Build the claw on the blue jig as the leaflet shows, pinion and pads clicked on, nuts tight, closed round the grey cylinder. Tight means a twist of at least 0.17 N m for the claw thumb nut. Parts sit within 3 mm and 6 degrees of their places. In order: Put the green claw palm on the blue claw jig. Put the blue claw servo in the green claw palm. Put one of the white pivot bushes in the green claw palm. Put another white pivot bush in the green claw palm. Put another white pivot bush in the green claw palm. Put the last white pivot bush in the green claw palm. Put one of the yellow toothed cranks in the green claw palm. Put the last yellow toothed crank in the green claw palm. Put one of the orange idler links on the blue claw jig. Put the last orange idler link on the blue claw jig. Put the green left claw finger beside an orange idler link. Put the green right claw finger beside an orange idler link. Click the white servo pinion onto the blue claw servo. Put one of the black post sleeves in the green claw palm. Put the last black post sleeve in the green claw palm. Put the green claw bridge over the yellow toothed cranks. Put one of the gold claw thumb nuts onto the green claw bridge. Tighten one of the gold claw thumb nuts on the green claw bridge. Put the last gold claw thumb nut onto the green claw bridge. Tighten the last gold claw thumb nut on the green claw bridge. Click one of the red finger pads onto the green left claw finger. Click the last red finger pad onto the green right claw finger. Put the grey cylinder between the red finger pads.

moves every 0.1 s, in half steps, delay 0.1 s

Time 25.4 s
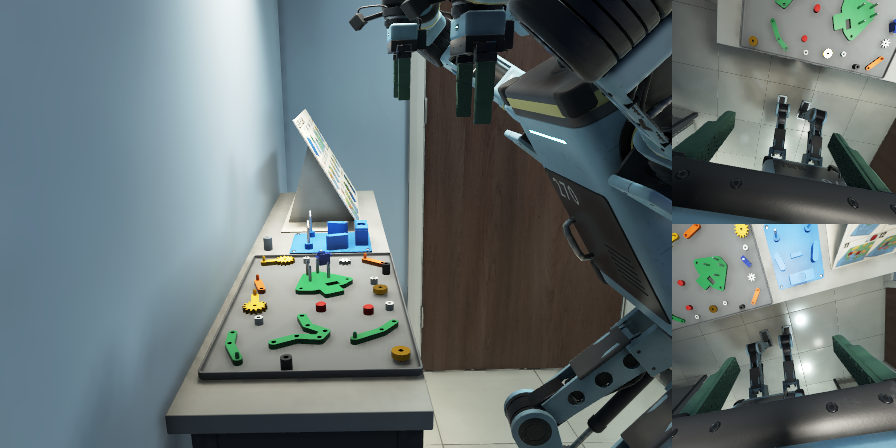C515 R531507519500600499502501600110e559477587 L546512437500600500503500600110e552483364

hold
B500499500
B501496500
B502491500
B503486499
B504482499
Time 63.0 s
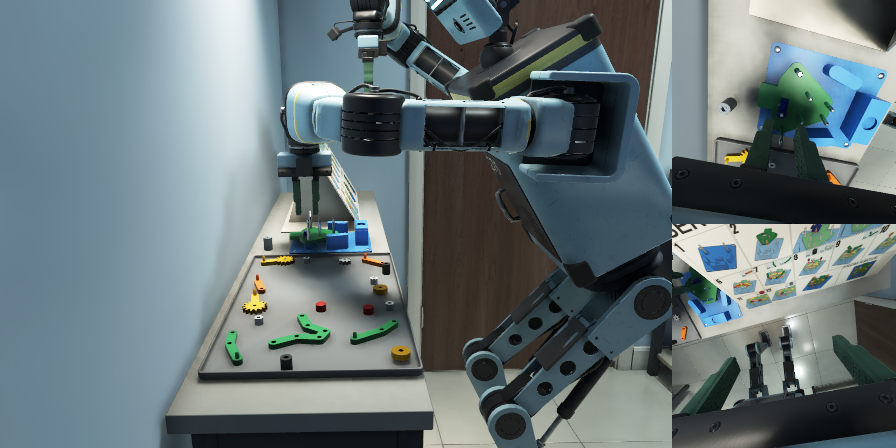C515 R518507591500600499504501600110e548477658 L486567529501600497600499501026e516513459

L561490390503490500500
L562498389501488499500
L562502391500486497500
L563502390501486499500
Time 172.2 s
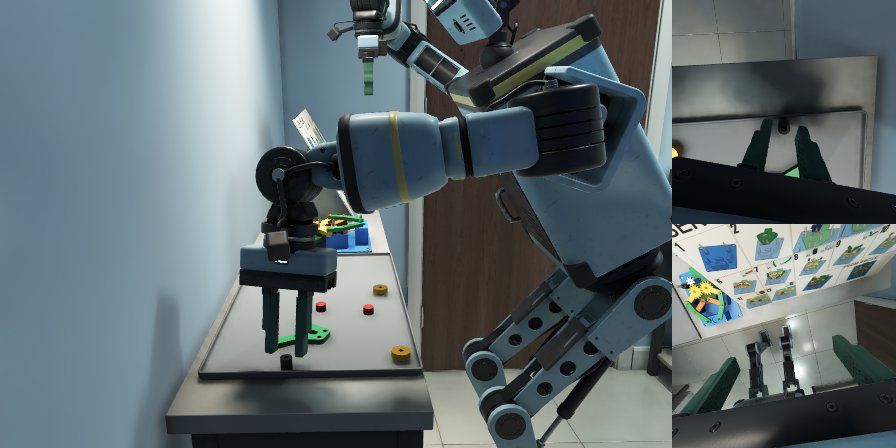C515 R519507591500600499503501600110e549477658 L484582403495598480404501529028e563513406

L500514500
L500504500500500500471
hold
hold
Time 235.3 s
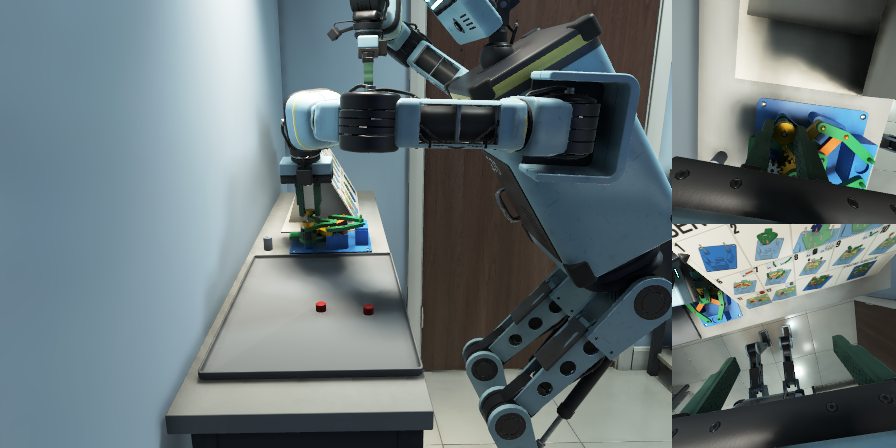C515 R519507591500600499504501600110e549477658 L484573549506598517596498473024e513515470

L500500500501606501500e496506531
L500500500501606501500
L500500500501600501510
L500500500501534501507
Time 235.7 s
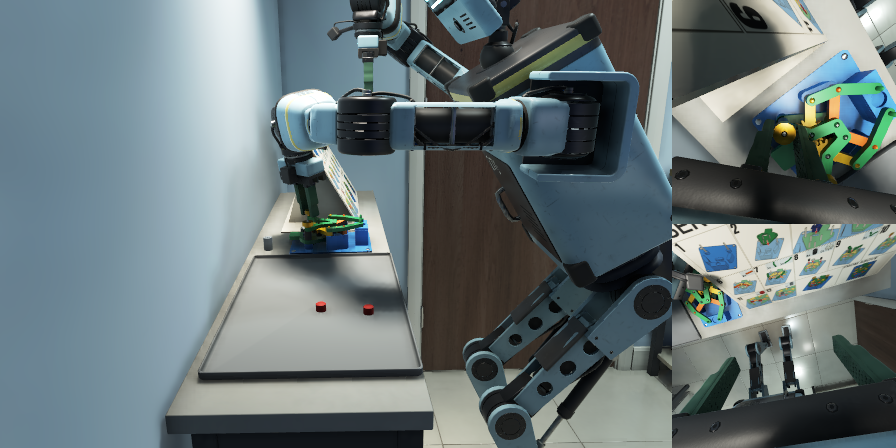C515 R519507591500600499503501600110e549477658 L484573549517598508548499413024e512517477

L500500500500450503500e501492482
L499500499499404501500
L500498500500394500500
L501500501501396499500e504488469
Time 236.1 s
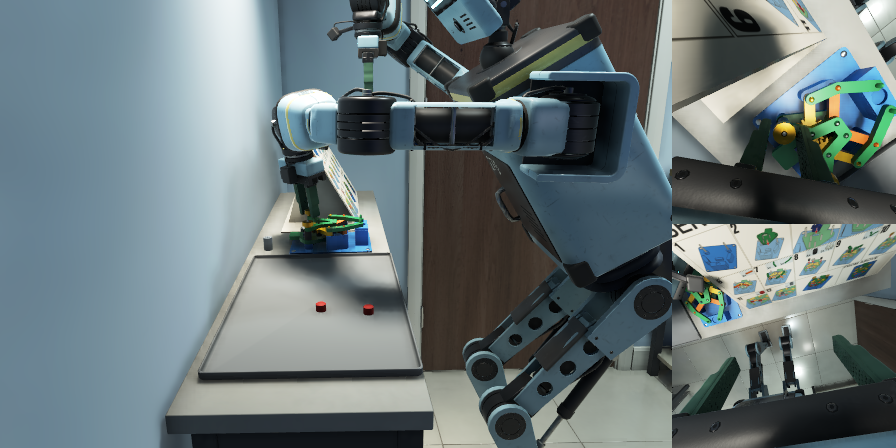C515 R519507591500600499503501600110e549477658 L484573548512599512577499436031e513516472

L500500500501398499500
L499500499500400500500
L500500500500398500500e502486489
L500500500500398500500
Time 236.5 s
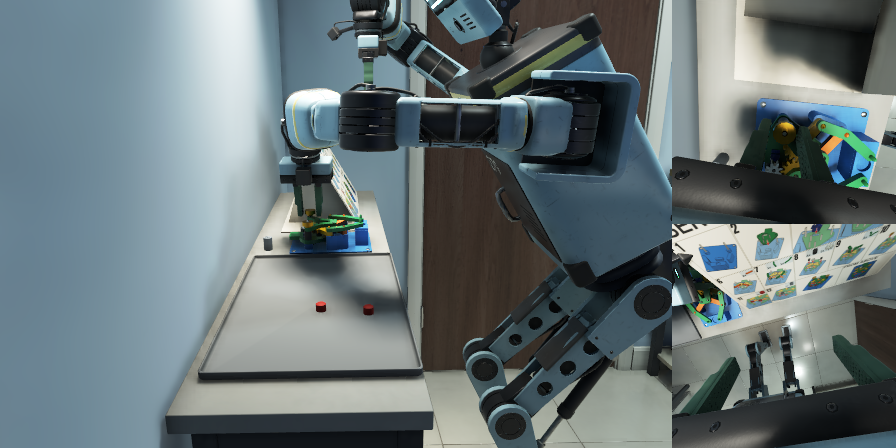C515 R519507591500600499503501600110e549477658 L484573549500599517600499507031e514512468

L500500500500400500500e503476500
L500500500500444500487
L500500500500526500500
L500502500500582500500
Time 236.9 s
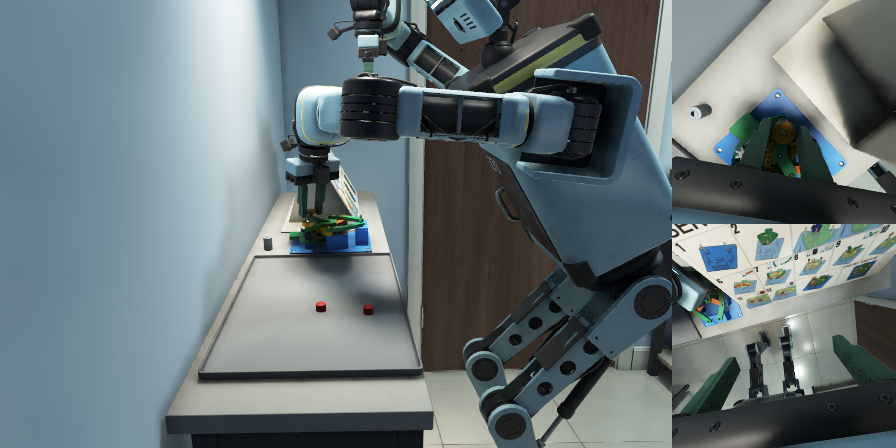C515 R519507591499600499503501600110e549476658 L484573549491599515584500554024e514510468

L500502500500600500500
L500502500500602500500e496518510
L500502500500602500500
L500502500500602500500e497510521
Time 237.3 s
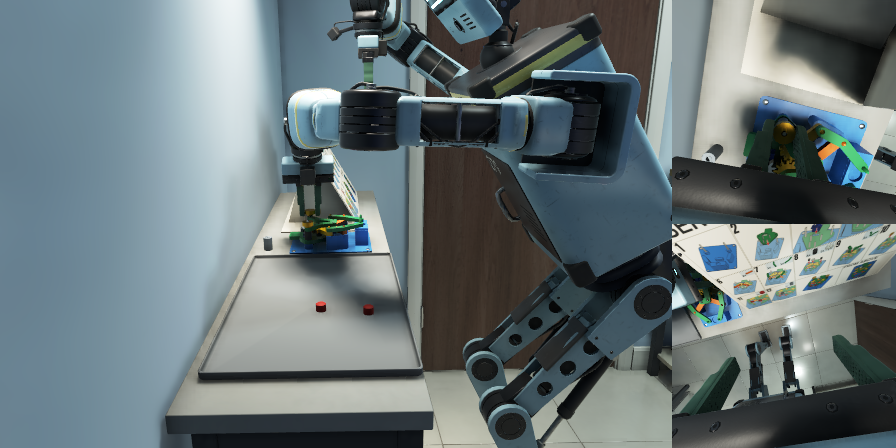C515 R519507591500600499504501600110e549477658 L484573549504598517599499484024e513514469

L500502500500604500500
L500502500500606500500
L500502500499606501500e497506535
L500502500500592500500
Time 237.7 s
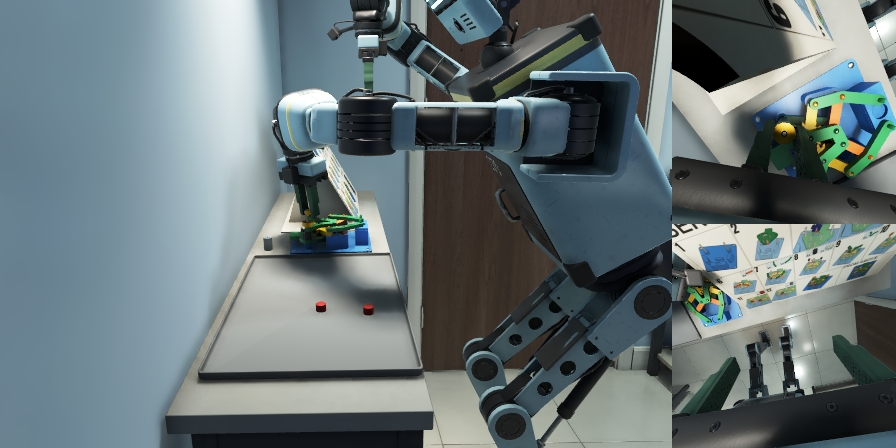C515 R519507591500600499503501600110e549477658 L484573549515598510558499419024e513516476

L500502500500552500500
hold
L500502500500502500500
hold
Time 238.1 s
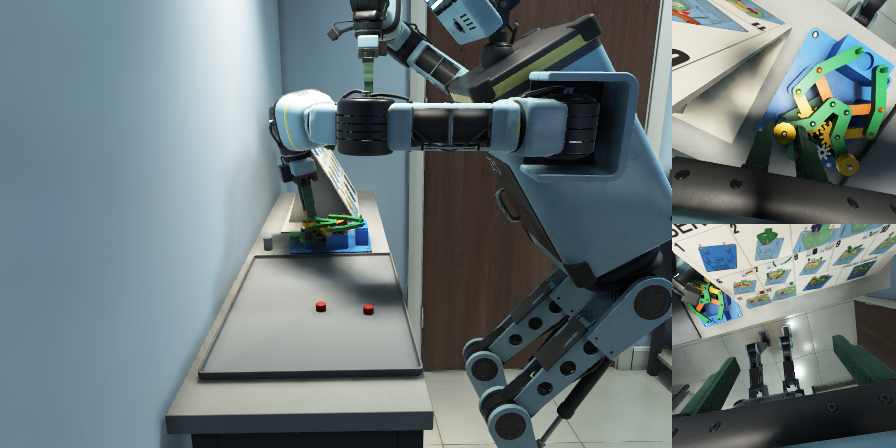C515 R519507591500600499503501600110e549477658 L484573549518598505528499404024e512517479

hold
L500502500500456500510
L500502500500412500507e502496469
L500500500500396500500
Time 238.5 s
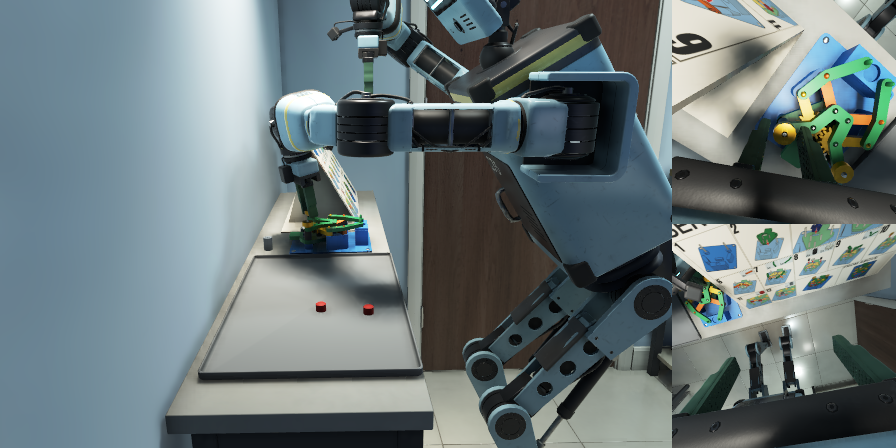C515 R518507591500600499503501600110e549477658 L484573549515598510557499418030e513516475

L500498500500394500500e504486466
L500500500500396500500
L500498500500398500500
L500500500500398500500e505482480
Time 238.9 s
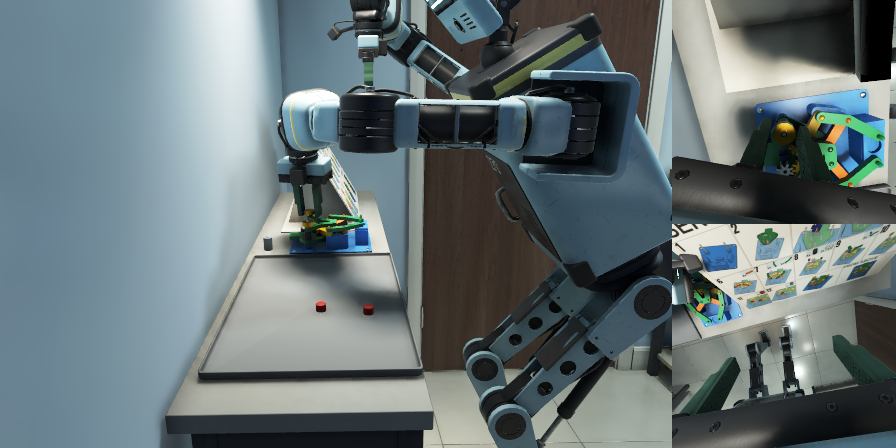C515 R519507591500600499503501600110e549477658 L484573549504599517598499482031e514514469

L499500501500400500500
L500500500500400500500
L500500500500402500488e503478500
L499500499501458499500
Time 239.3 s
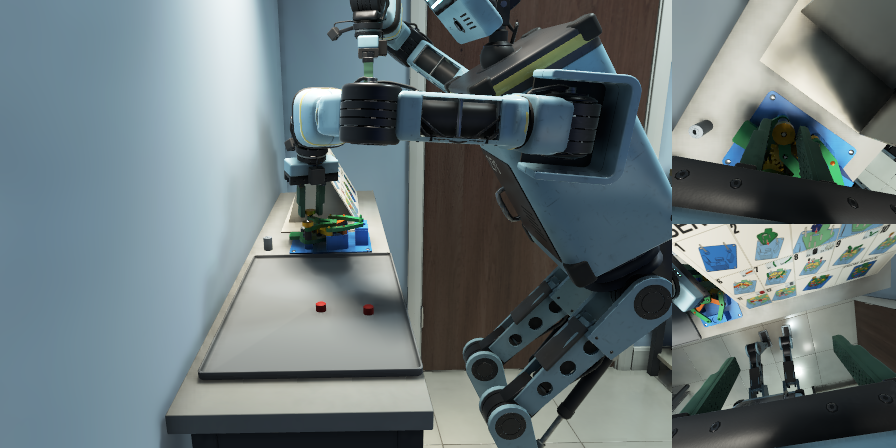C515 R519507591500600499503501600110e549476658 L484573549491599514584499554029e514510468

L500498500501540499500
L500498500500588500500
L500500500500600500500
L500500500500602500495e496514513
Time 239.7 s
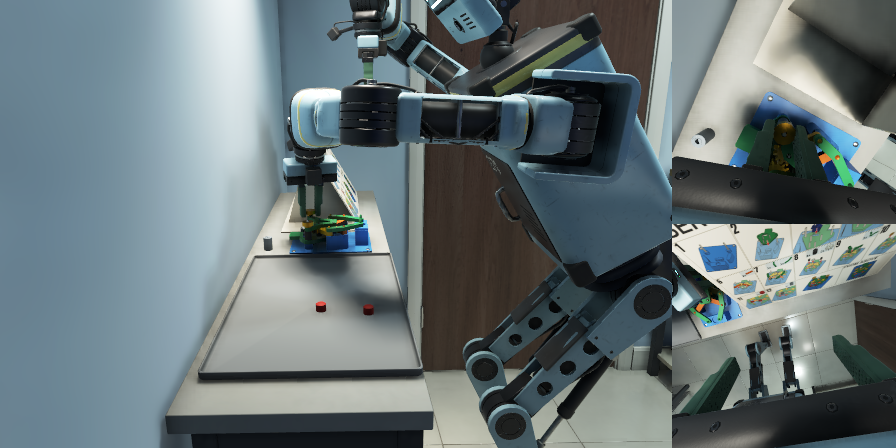C515 R518507591500600499503501600110e549476658 L484573549500598517600498508023e514513468

L500500500500602500500
L500500500500602500500
L500500500501604501500e495508528
L500500500501604501500
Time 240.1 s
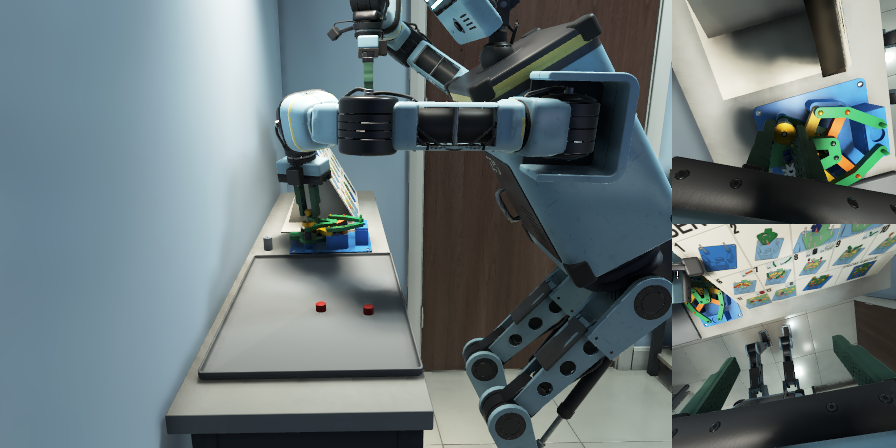C515 R518507591500600499503501600110e549477658 L484573549513598513577499436022e513516473

L500500500500606503500
L500500500501566501510
L500500500500482500508e501494493
L500500500500418500500
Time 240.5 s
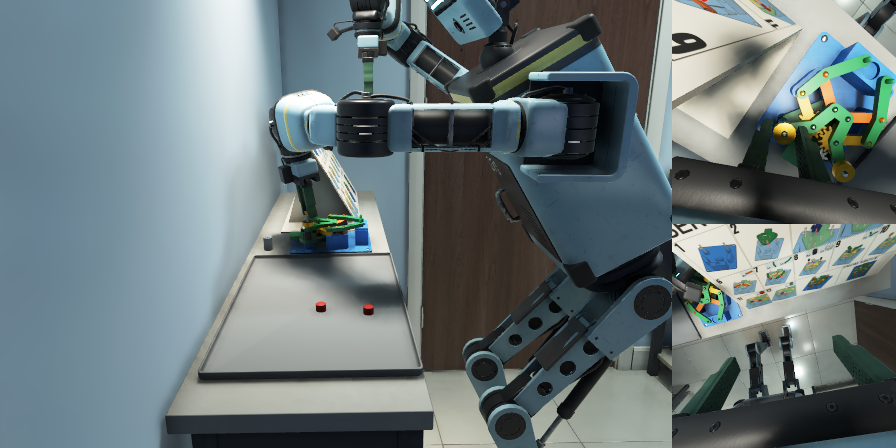C515 R518507591500600499503501600110e549477658 L484573549517598508548499412030e512516477

L500498500501396501500
L500500500501394501500e503490467
L500500500500396500500
L500500500500400500500e503482481
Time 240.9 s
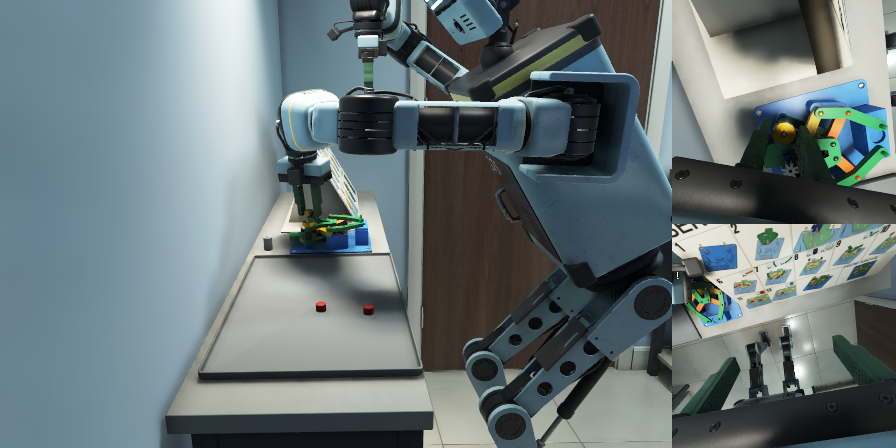C515 R519507591500600499503501600110e549477658 L484573549506598516596499472030e513514469

L499500501500400500500
L499500501501398499500e503480494
L500500500501398499500
L499500499500418500488
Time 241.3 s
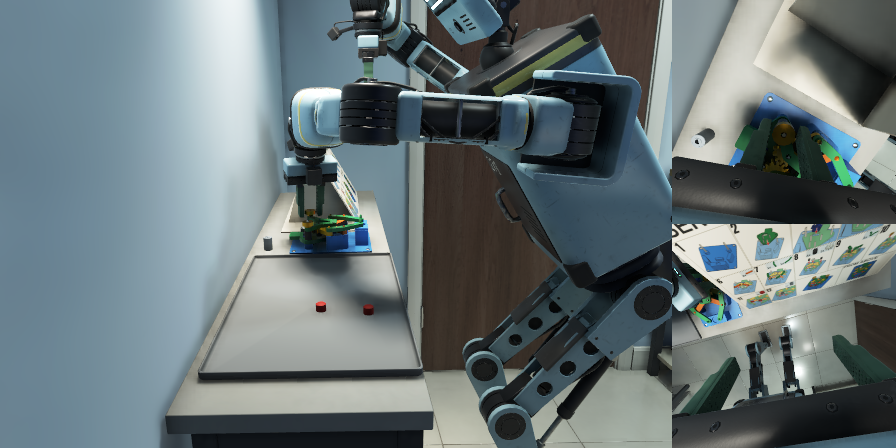C515 R519507591500600499503501600110e549477658 L484573549493599516589499545030e514510468

L500500500500492500500
L500500500500564500500e500506497
L500500500500596500500
L500500500500602500494
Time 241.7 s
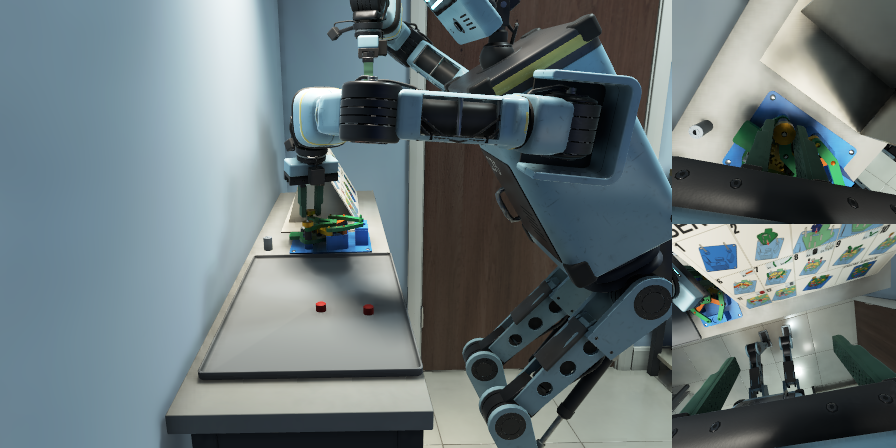C515 R519507591499600499503501600110e549476658 L484573549497598517598499519023e514511468

L500500500500600500500
L500500500500600500500e497512519
L500500500500602500500
L500500500499606501500
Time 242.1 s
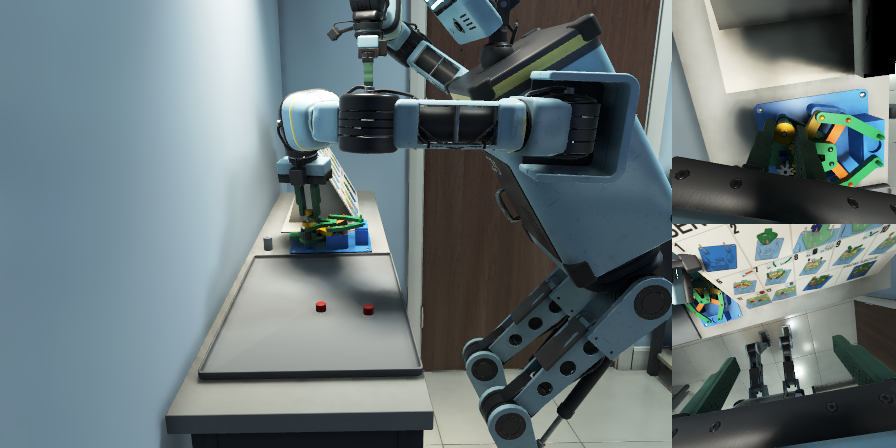C515 R519507591500600499504501600110e549477658 L484573549511598515584499446022e513515472

L500500500499606501500e497504535
L500500500501600501510
L500500500501534501508
L500500500500450500500e501492484
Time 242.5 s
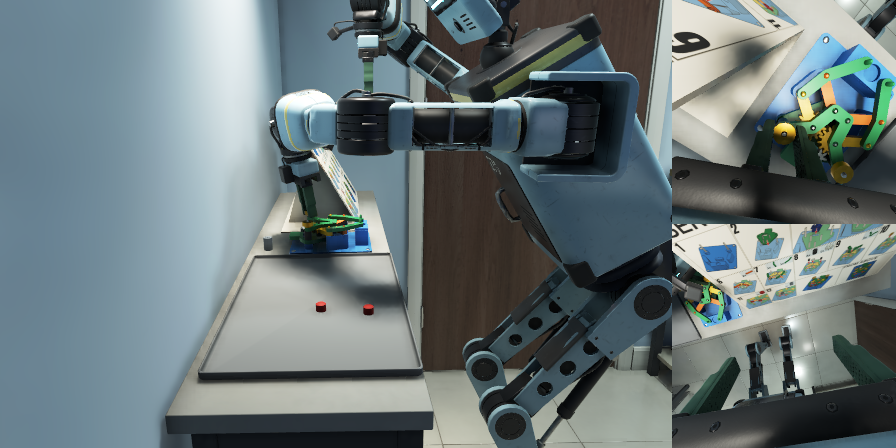C515 R519507591500600499503501600110e549477658 L484573549517598507541499409031e512517477

L500500500500406500500
L500500500500396500500
L500502500500396500500e504490469
L500500500500398500500
